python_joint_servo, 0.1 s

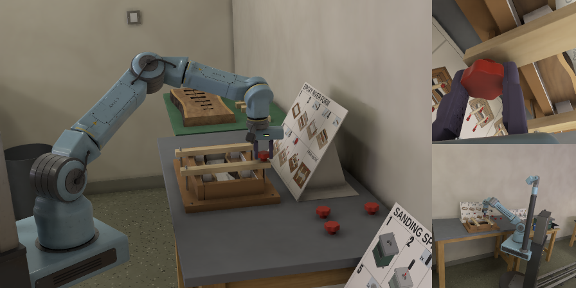R joints -15 56 -59 79 -106 -85 114, 642 -154 113, 1 1 -100, -69 73 0, 32. Torso joints 501. Base. Camera -559 -1313 693, 63 71 -31, 74 -67 -5
arm.servo_j([-0.256, 0.980, -1.024, 1.370, -1.857, -1.490, 1.990])
arm.gripper.move(0.032)
torso.move(0.501)
base.move(0.000, 0.000, 0.000)

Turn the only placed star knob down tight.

arm.servo_j([-0.272, 1.009, -1.070, 1.350, -1.802, -1.528, 2.408])
arm.gripper.move(0.000)
